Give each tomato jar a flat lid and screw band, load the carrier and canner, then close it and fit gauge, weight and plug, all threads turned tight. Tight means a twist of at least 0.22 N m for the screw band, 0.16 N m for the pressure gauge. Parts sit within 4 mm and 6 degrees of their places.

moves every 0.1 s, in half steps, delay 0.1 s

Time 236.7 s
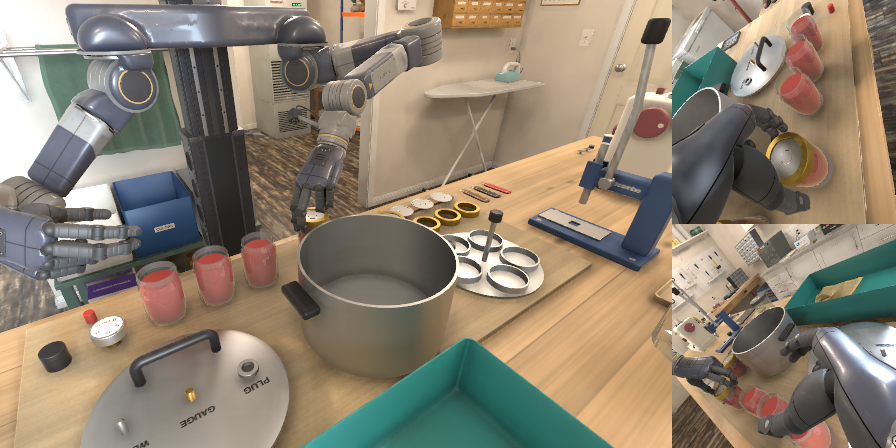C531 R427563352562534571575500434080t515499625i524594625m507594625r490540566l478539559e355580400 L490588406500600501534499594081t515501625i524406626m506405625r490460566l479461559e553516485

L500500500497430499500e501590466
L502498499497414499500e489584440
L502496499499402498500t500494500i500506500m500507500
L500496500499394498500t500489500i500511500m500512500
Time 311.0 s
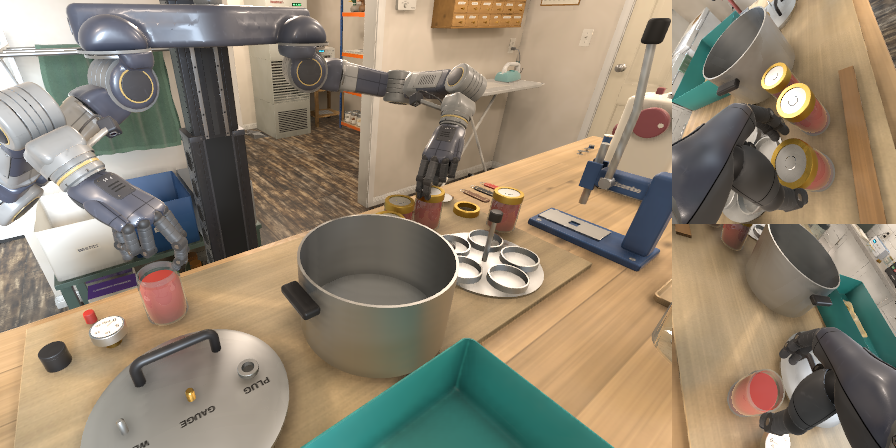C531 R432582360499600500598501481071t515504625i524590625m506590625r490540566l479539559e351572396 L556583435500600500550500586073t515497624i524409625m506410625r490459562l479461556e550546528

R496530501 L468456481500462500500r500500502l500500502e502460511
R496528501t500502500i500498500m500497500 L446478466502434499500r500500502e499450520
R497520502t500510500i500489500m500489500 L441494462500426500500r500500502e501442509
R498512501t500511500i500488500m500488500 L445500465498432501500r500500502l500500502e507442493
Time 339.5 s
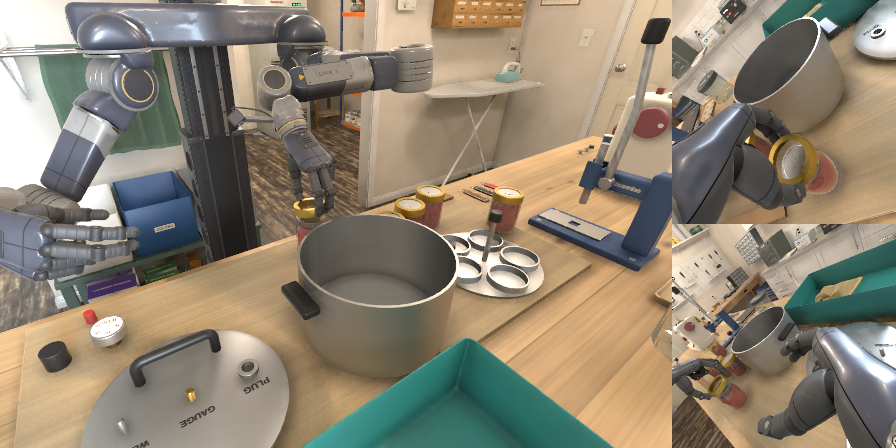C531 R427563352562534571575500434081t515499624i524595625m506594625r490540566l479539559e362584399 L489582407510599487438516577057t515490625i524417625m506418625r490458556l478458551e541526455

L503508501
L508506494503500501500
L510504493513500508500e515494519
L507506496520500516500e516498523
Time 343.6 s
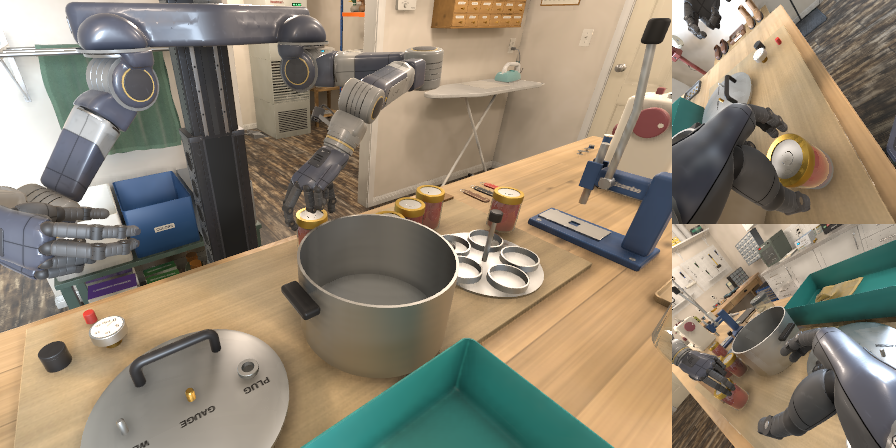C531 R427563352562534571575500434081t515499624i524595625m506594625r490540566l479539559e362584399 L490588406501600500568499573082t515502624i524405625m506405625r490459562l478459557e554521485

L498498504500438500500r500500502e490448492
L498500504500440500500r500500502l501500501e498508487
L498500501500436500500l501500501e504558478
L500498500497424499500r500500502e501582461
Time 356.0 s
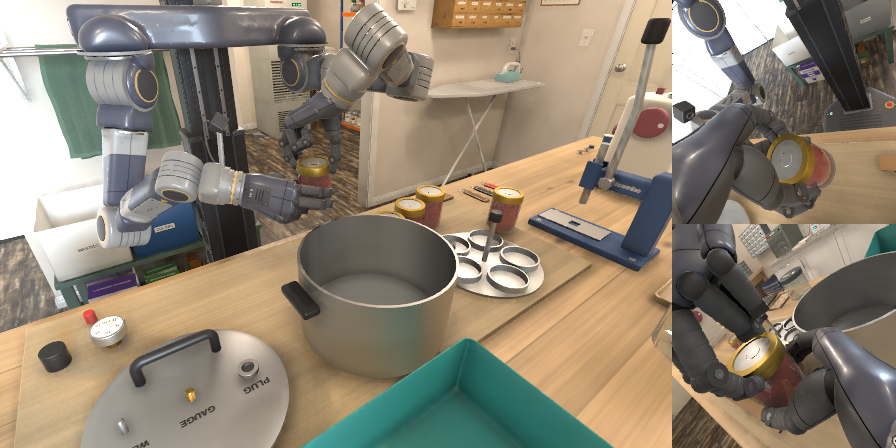C531 R492574404564534569574500432057t516510624i524582625m506582625r490543556l478542551e385603420 L492560404499600500589501454057t517490624i524417625m506418625r490457556l478458551e542530456

Rt500524497i499488499m500489498 Lt493472495i500515498m501514497
Rt500508500i500496500m500496500 L499498503499496498500t492475496i500513499m501512498
Rt500499500i500501500m500501500 L499498503499492498500t492476496
Rt500498500i500502500m500502500 Lt494478497i499512499m500511498
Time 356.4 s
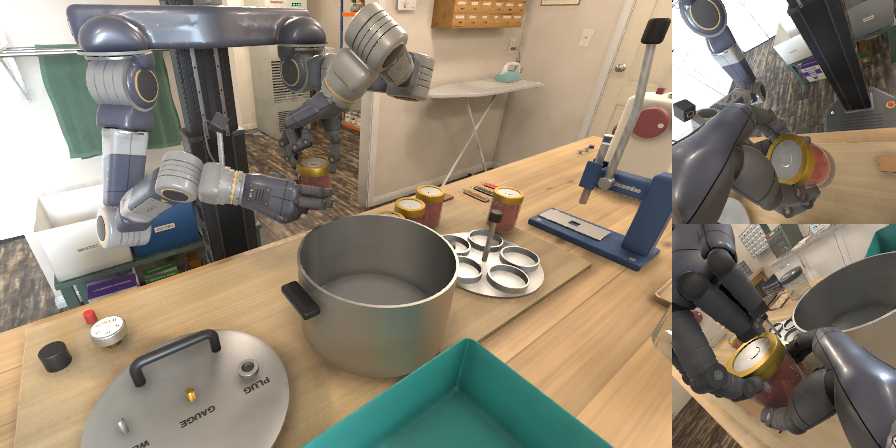C531 R492574404563534569574500432059t516509625i524583625m506583625r490543556l478542551e385603420 L492560404499600500591501458057t511490624i525418625m507417626r490457556l478458551e542530457

R497498502t500497500i500503500m500503500 L498498501500500500500t499479497i499511499
R488494493t500496500i500503500m500503500 L498498501500500500500t502480498i498510499
R481488482t500489499i500511500m500512500r500498504l501498502 Lt503480498
R472484473t499492500i500511500m500512500r500499504l500499503 Lt504480498
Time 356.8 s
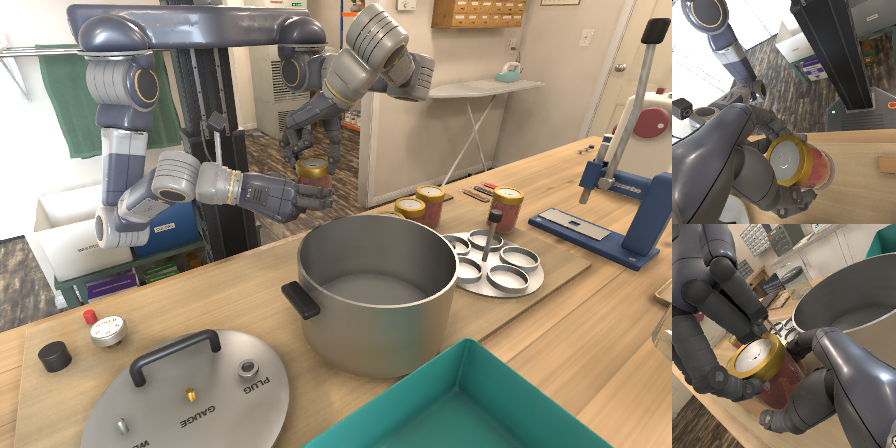C531 R490573402563534570574500433071t516503624i524590625m506590625r490542557l478541551e384602418 L492560404499600500591501458058t509490624i525418626m507417626r490457556l478458551e542530457

R469482468i500506500m500508500r500498507l501498506 L501492504500498500500t505480498i499509499e501490502
R468482466t499500500i500499500m500499500r500500504l500499504 L515474504500488500500e508482512
R462482465r500500503 L536458507500474500500t504480498e518478527
R446486455r500500502l500500502 L570468511500450500500e537486562
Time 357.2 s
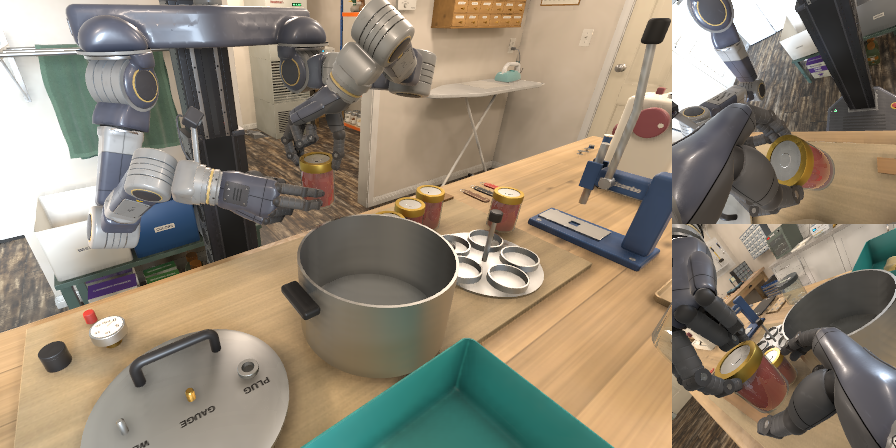C531 R482569395563534570574500433081t515499624i524595625m506595625r490541563l478540557e381600415 L496556404499600500594501467058t512491624i525418625m507417626r490457556l478458551e545527460

R425490442l501499502 L601492514499430498500e549502595
R412490433r500500502l500500502 L616504516499420498500e545508604
R406488431500498500500r500500502 L617506513500418500500e534508602
R403488430r500499501l500500501 L614506513500418500500e524504597
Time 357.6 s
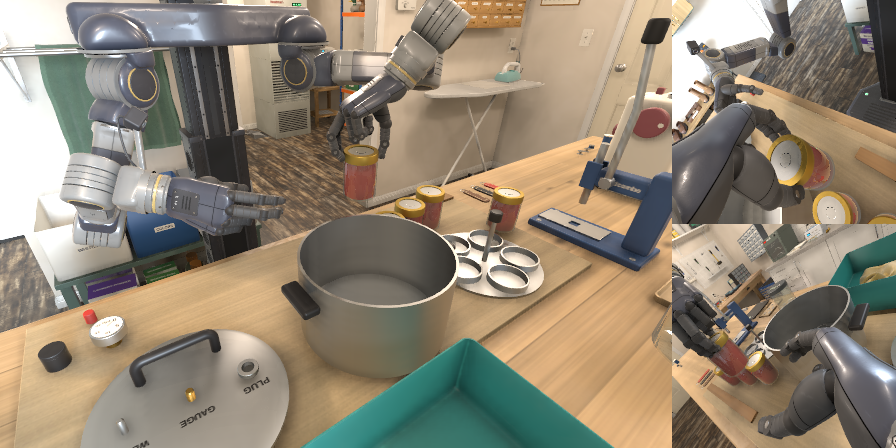C531 R464567380562534570575500433080t515499624i524594625m506595625r490541565l478539559e375597412 L520556407499600500597501524058t513491624i525418625m507418626r490457556l478458551e554528482

R403488427r500499501 L613506514499420498500t503480498i498509499m499510498e516500588
R403488427 L613506514499420498500e509498578
R405490429 L614506513500418500500e503494570
R407490432499498498500 L614506513500418500500e499490560
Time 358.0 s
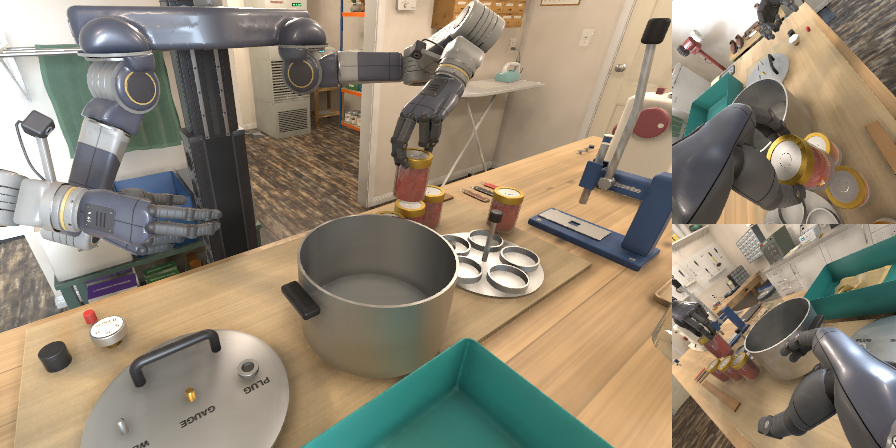C531 R443565364562534570575500434080t515499624i524594625m506595625r490540566l479539560e367592405 L546558409499600500565501576058t514491624i524418625m506418626r490457556l478458551e557528500

R412490436 L613512514501420497500e497490553
R430492448 L604534512501426497500e498502540
R450494464 L596554511499432498500e498512530
R474498483 L586566510499438498500e499514520
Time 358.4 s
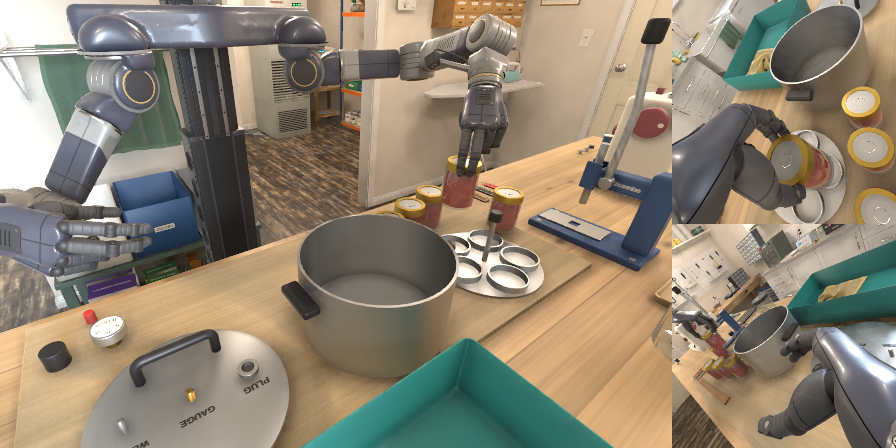C531 R428563353562534571575499434080t515499624i524594625m506595625r490540566l479539560e362584400 L569565411499600500513500599058t514491624i524418625m506418626r490457556l478458551e556528511

L579566510499444498500e499514510
L562552507499456498500e499508506
R499498503 L542536506501468497500
L518514502501484497500
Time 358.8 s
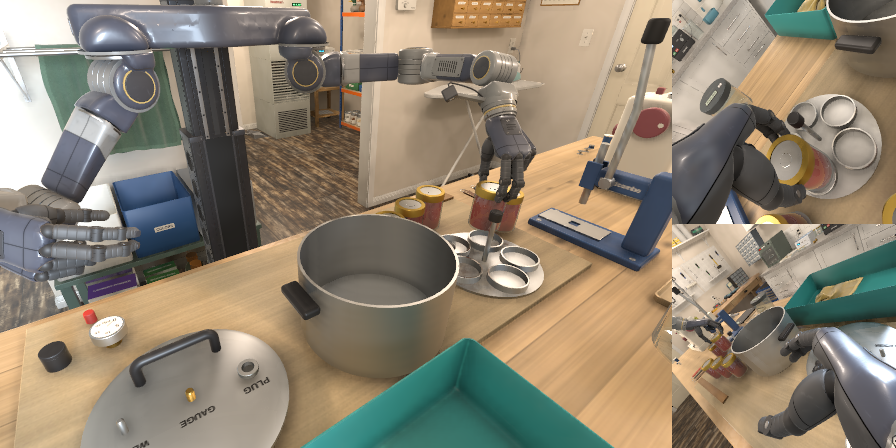C531 R427563352562534571575500434080t515499624i524594625m506595625r490540566l479539560e362584399 L584578413499600500478500598058t515491624i524418625m506418626r490457556l478458551e556530513

hold
hold
L497496502
hold
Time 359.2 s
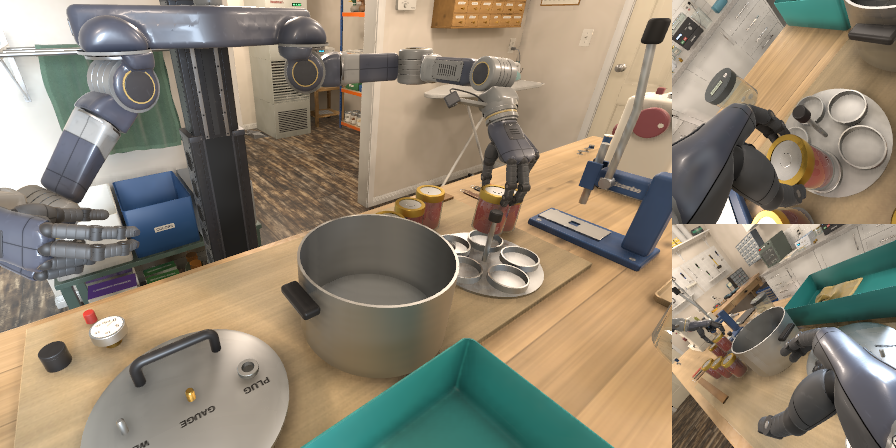C531 R427563352562534571575500434080t515499624i524594625m506595625r490540566l479539560e362584399 L584578413500600500476500597058t515491624i524418625m506418626r490457556l478458551e556530513

hold
hold
L497510499
L494524499
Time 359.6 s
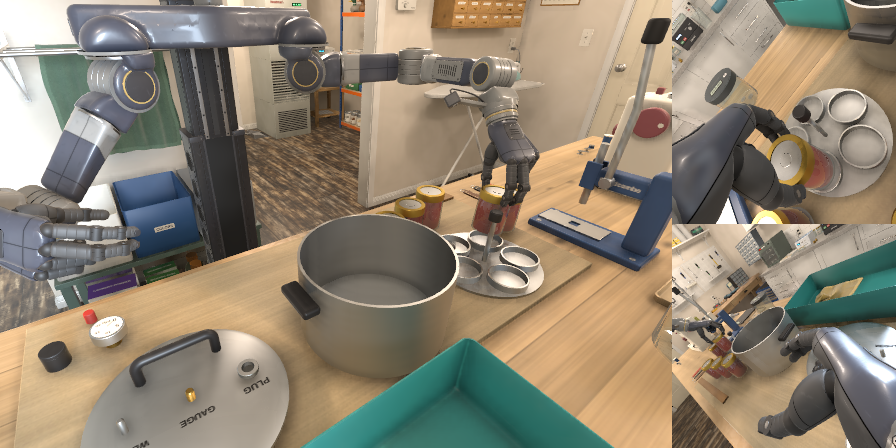C531 R427563352562534571575500434080t515499624i524594625m506595625r490540566l479539560e362584399 L584579413500600500476500597058t515491624i524418625m506418626r490457556l478458551e556531513

L494528499
L497526499
L498520501
L498514504
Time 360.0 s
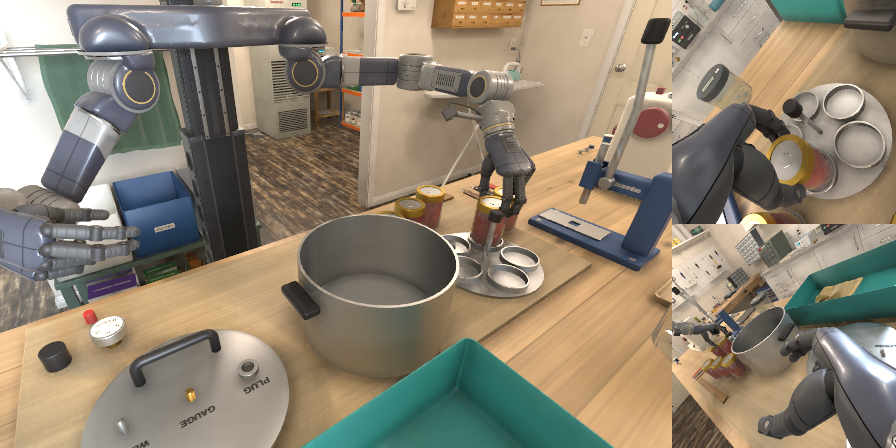C531 R427563352562534571575500434080t515499624i524594625m506595625r490540566l479539560e362584399 L584586412500600500477500597058t515491624i524418625m506418626r490457556l478458551e556535513

L497504502
hold
L498496501
hold
L498498501t501485499i499507500m500507499
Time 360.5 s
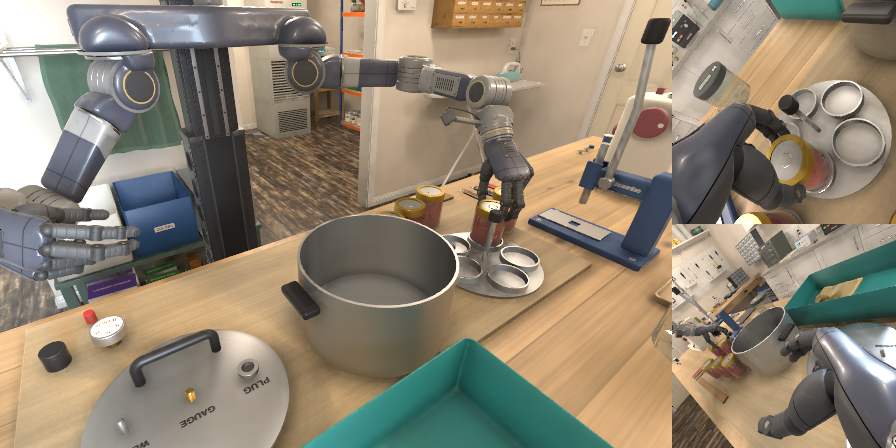C531 R427563352562534571575500434080t515499624i524594625m506595625r490540566l479539560e362584399 L584587413500600500477500597058t515491624i524418625m506418626r490457556l478458551e556535513

L498498501500498500500t500495500i500502500m500502500
L498496501t500501500i500499500m500499500
L498486504500498500500t500502500i500498500m500498500e500486500
L498472504t500501500
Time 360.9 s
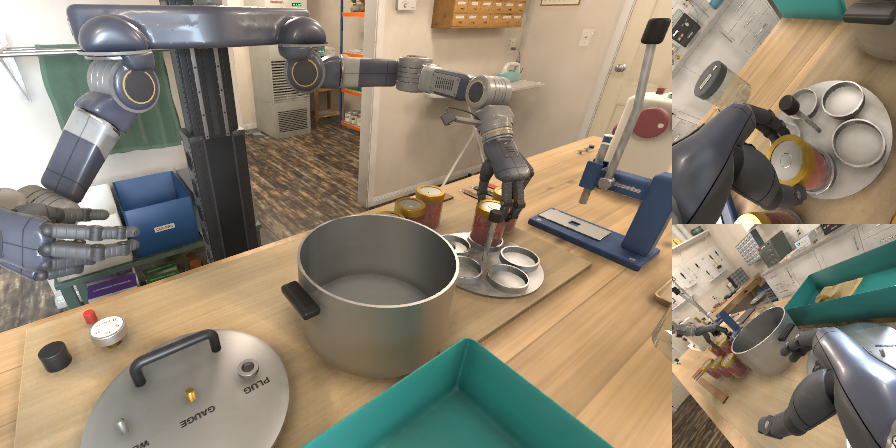C531 R427563352562534571575500434080t515499624i524594625m506595625r490540566l479539560e362584399 L584586412500600500475500597062t514493625i524416626m506416626r490457556l478458551e556534513

L497450502t500502500i500498500m500498500
L489436502t500506500i500493500m500493500r500501502l500501501
L454446507t500505500r500502504l500502504e496460512
L413470514r500503505l501502506
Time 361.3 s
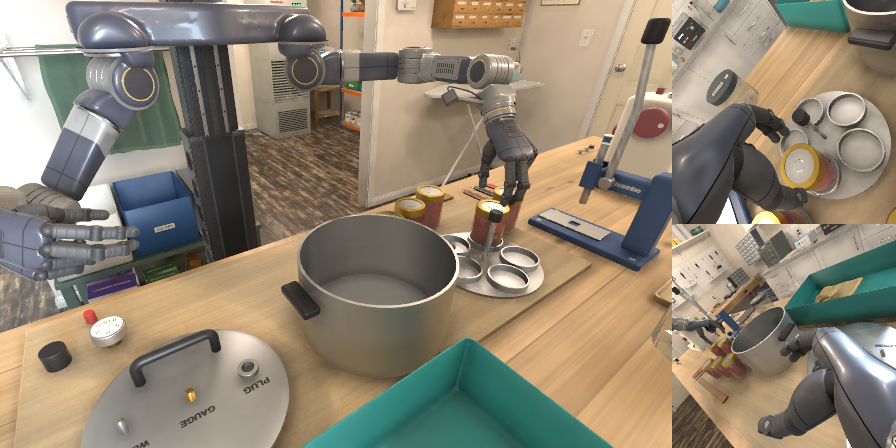C531 R427563352562534571575500434080t515499624i524594625m506595625r490540566l479539560e362584399 L580575413500600500475500597073t514498625i524410626m506410626r490458557l478459552e555527514

L390494518r500501506l500500504
L384508517t501500500l501500502
L386518516r500499503l500500502e494482513
L393518516501502502500r500500502e496480505
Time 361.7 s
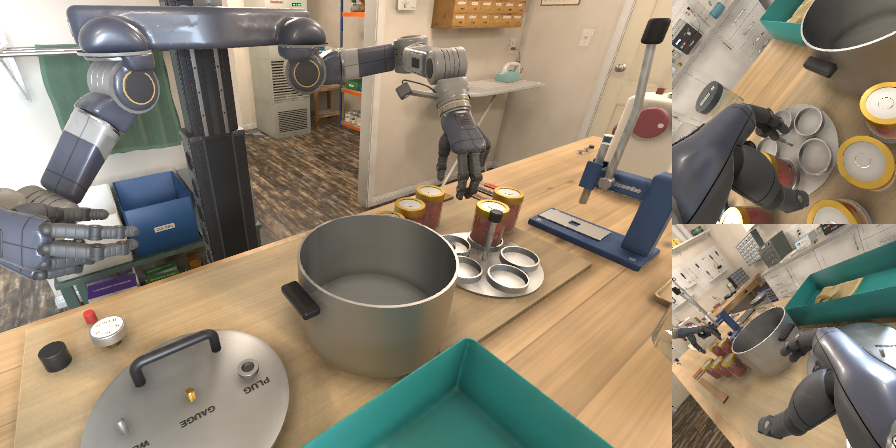C531 R427563352562534571575500434080t515499624i524594625m506595625r490540566l479539560e362584399 L555576416501600500475500597074t515498625i524409626m506409626r490459563l478460557e553522521

L417520512r500500502l500500502e499490498
L446524509e501502494
L472514504r500500501
Lr500501501l501500501
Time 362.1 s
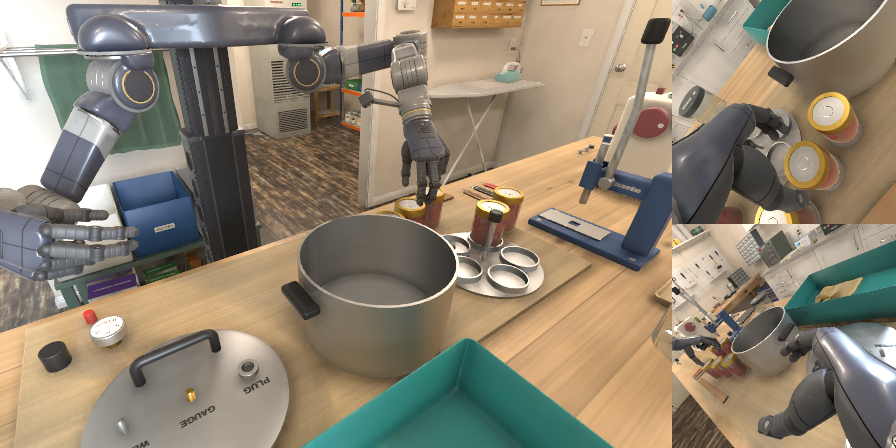C531 R427563352562534571575500434080t515499624i524594625m506595625r490540566l479539560e362584399 L542580418500600500476500597074t515498625i524409626m506409626r490459565l478460559e553521521

L499500503
Ll501501501
hold
hold
L501500502
